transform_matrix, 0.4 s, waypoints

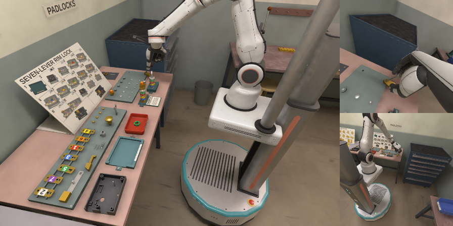R 658 -138 905, 26 2 -97, 19 -98 4, 34, tips 21 39 177, 34 94 178, 9 94 178, -14 57 94, -30 56 85. Base. Camera 148 850 1443, 26 -72 -65, -93 -36 3
matrix: 0.946 0.193 0.260 0.658 0.196 -0.980 0.017 -0.138 0.258 0.035 -0.966 0.905; gripper: 0.034; thumb: 0.021 0.039 0.177; index: 0.034 0.094 0.178; middle: 0.009 0.094 0.178; ring: -0.014 0.057 0.094; little: -0.030 0.056 0.085
base: 0.000 0.000 0.000

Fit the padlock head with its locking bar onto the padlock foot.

matrix: 0.952 0.156 0.264 0.660 0.160 -0.987 0.007 -0.139 0.262 0.035 -0.964 0.846; thumb: 0.021 0.038 0.176; index: 0.034 0.095 0.178; little: -0.030 0.055 0.085
